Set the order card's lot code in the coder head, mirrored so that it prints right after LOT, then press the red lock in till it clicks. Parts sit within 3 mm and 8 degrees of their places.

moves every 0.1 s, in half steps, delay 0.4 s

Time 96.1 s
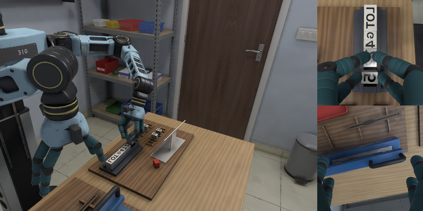C528 R458588338500600500566500575112t519434631i519566631m481566631r481434631e384553338 L477634433477587456411500546002t519511628i519493627m481481631r481518631e457561522

L497512498
hold
hold
hold
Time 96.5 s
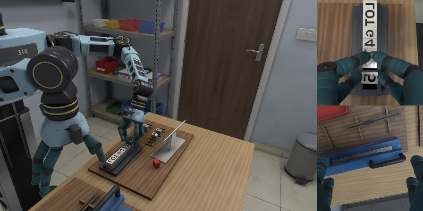C528 R458588338500600500566500575112t519434631i519566631m481566631r481434631e384553338 L476638433477587456411500546002t519511628i519493627m481481631r481518631e457563522

hold
L497502498
L495506497
L495508497
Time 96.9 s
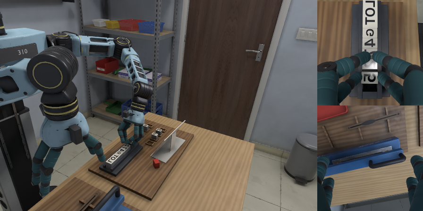C528 R458588338500600500566500575112t519434631i519566631m481566631r481434631e384553338 L476639433477587456411500546002t519511628i519493627m481481631r481518631e457563521

L495506497
L497504498
L497502498t500501500m500513496
Lt500504501i500495501m500508497r500493497
Lt500511502i500487503m500499499r500501499
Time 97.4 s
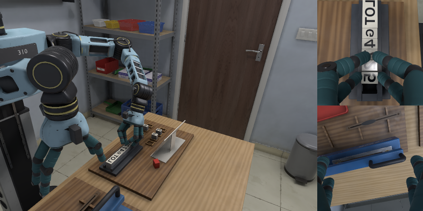C528 R458588338500600500566500575112t519434631i519566631m481566631r481434631e384553338 L476641432477587456411500546002t519511628i519493627m481481631r481518631e457564521

Lt500514502i500482504m500493500r500508500
Lt500512501i500485503m500492500r500508500
Lt500507501m500493501r500507501
L497500501m500497501
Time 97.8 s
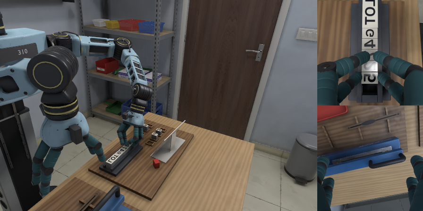C528 R458588338500600500566500575112t519434631i519566631m481566631r481434631e384553338 L476641432477587456411500546006t519513629i519491627m481481631r481519631e457564520

Lm500499500r500501500
hold
hold
L498474499503492499500i500499500
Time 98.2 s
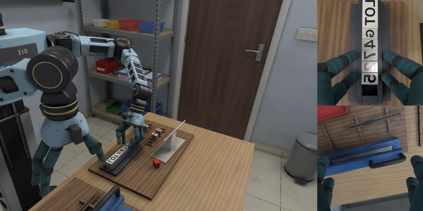C528 R458588338500600500566500575112t519434631i519566631m481566631r481434631e384553338 L476641432477587456411500546036t519527631i519475631m481473631r481527631e457564520

L501450496503480499500
L508438488508446498500e497464512
L511446481511410498500
L517464475516384498500
L518480473514370500500
L520492473515364503500
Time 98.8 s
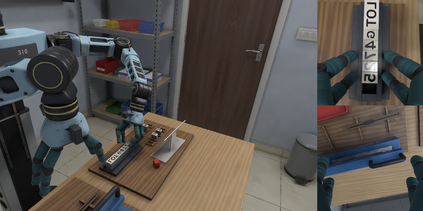C528 R458588338500600500566500575112t519434631i519566631m481566631r481434631e384553338 L476638432479587455409500542037t519527631i519474631m481473631r481527631e457563521

L521498476514362504500
L523500479513360506500e530490412
L522500481511360509500e528492408
L522500486509360511500e523496400
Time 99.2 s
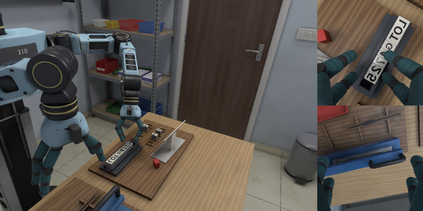C528 R458587338500600500566500575112t519434631i519566631m481566631r481434631e384553338 L479632428504591459401499487038t519527631i519473631m481473631r481527631e457557521

L518500488507360514500
L513502492504362515500
L508502491502362516500
L506500492497362515500
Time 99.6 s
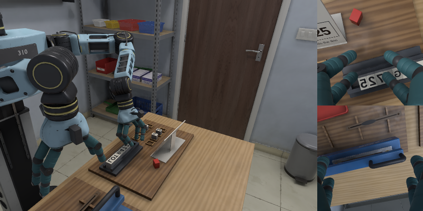C528 R458588338500600500566500575112t519434631i519566631m481566631r481434631e384553338 L484632425525594479439499421038t519527631i519473631m481473631r481527631e462555509

L501502491494362516500
L498502492491362513500
L496502492488364511500e500512471
L493502488486364507500
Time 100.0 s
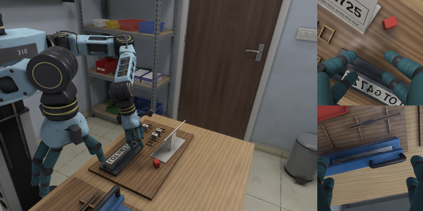C528 R458588338500600500566500575112t519434631i519566631m481566631r481434631e384553338 L487632424524597502513499401038t519527631i519473631m481473631r481527631e464556496

L493502486484364506500
L494502484483362503500
L496504481483362501500
L500506478485362497500
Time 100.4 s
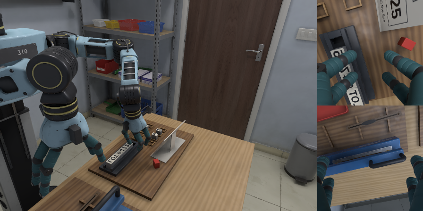C528 R458588338500600500566500575112t519434631i519566631m481566631r481434631e384553338 L487633423509599511580500440038t519527631i519473631m481473631r481527631e464559489

L504508476487362494500
L512510474488362492500
L519510472489362491500
L523512469492362487500
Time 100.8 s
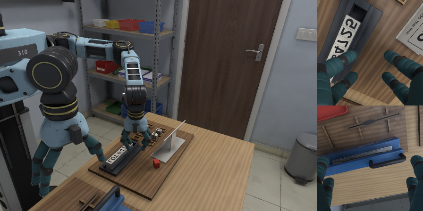C528 R458588338500600500566500575112t519434631i519566631m481566631r481434631e384553338 L486633420500600505599499514038t519527631i519473631m481473631r481527631e464561488

L525514469494368487500e494504458
L523512477497400491500
L519510486497434493500
L513506494498460496500
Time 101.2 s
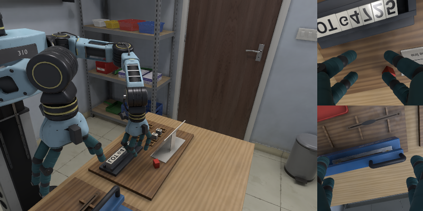C528 R458588338500600500566500575112t519434631i519566631m481566631r481434631e384553338 L488635415502600499560499580038t519527631i519473631m481473631r481527631e464563487

L505504489498476496500e494524487
L501502481498484496500e484582487
L508506496499478497500e472622491
L516510508501474498500e468616491
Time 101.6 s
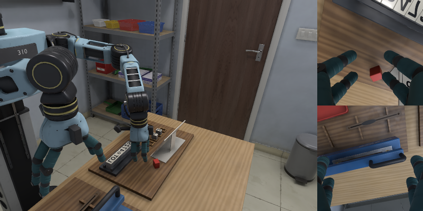C528 R458588338500600500566500575112t519434631i519566631m481566631r481434631e384553338 L492637411508600500502499600038t519527631i519473631m481473631r481527631e463563481

L519512515502472497500e468588486
L515510510502474497500e469566477
L516514506501474496500e470554473
L522520507499474497500e469546470
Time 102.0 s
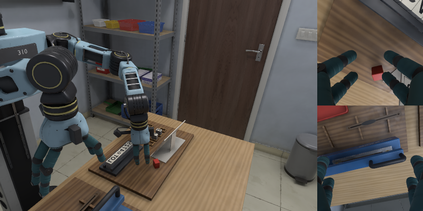C528 R458588338500600500566500575112t519434631i519566631m481566631r481434631e384553338 L493638408509600500490501600038t519527631i519473631m481473631r481527631e462573479

L521522509501478498500e476534472
L513516509501486498500
hold
hold
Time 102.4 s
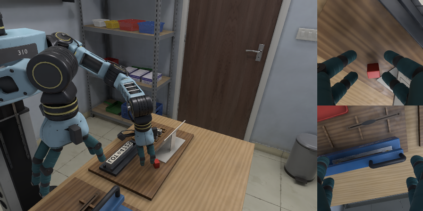C528 R458588338500600500566500575112t519434631i519566631m481566631r481434631e384553338 L496640410510600503475500597038t519527631i519473631m481473631r481527631e457586477

hold
hold
L504510505500498500500
L509522508
